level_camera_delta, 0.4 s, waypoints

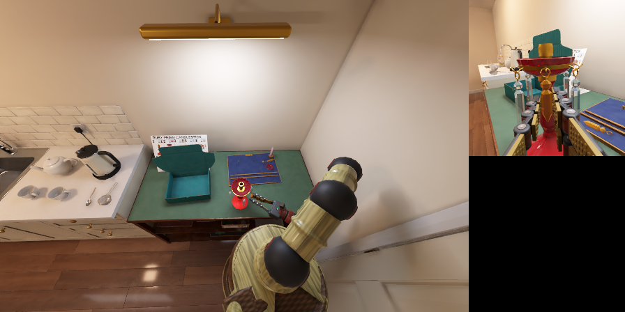R 116 913 400, -87 0 50, 50 1 87, 16. Base. Camera 1080, 0 78 63, 100 0 0

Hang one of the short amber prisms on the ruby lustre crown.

R497505501500500500484 B500500500
